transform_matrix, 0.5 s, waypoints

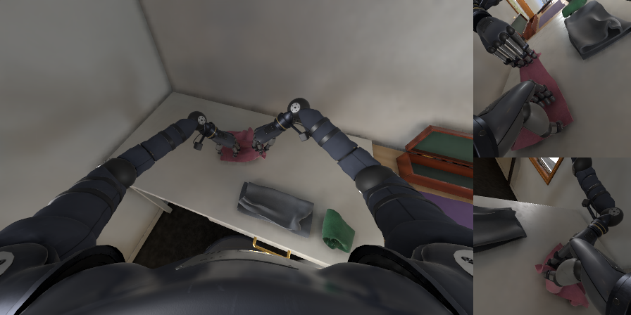R 512 -106 885, -2 5 -100, -25 97 5, 3, tips 15 33 126, 22 49 125, 4 51 126, -13 47 121, -28 49 109. L 542 41 818, 0 -4 -100, 9 100 -4, 44, tips 15 -16 125, 21 -75 126, 4 -76 125, -12 -76 122, -28 -78 109. Base. Head 0 57. Camera 119 0 1438, 55 0 -84, 0 -100 0
right matrix: -0.969 -0.247 -0.019 0.512 -0.247 0.968 0.052 -0.106 0.005 0.055 -0.998 0.885; gripper: 0.003; thumb: 0.015 0.033 0.126; index: 0.022 0.049 0.125; middle: 0.004 0.051 0.126; ring: -0.013 0.047 0.121; little: -0.028 0.049 0.109
left matrix: -0.996 0.087 0.001 0.542 0.086 0.996 -0.036 0.041 -0.004 -0.036 -0.999 0.818; gripper: 0.044; thumb: 0.015 -0.016 0.125; index: 0.021 -0.075 0.126; middle: 0.004 -0.076 0.125; ring: -0.012 -0.076 0.122; little: -0.028 -0.078 0.109
base: 0.000 0.000 0.000
head: -0.001 0.994

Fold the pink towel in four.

right matrix: -0.969 -0.247 -0.019 0.512 -0.248 0.967 0.052 -0.106 0.006 0.055 -0.998 0.884; gripper: 0.000; thumb: 0.017 0.058 0.117; index: 0.020 0.040 0.121; middle: 0.005 0.046 0.123; ring: -0.013 0.046 0.121
left matrix: -0.996 0.088 -0.001 0.541 0.088 0.995 -0.040 0.036 -0.002 -0.040 -0.999 0.816; gripper: 0.028; thumb: 0.015 -0.023 0.125; index: 0.021 -0.065 0.126; middle: 0.004 -0.066 0.125; ring: -0.012 -0.065 0.122; little: -0.028 -0.068 0.109
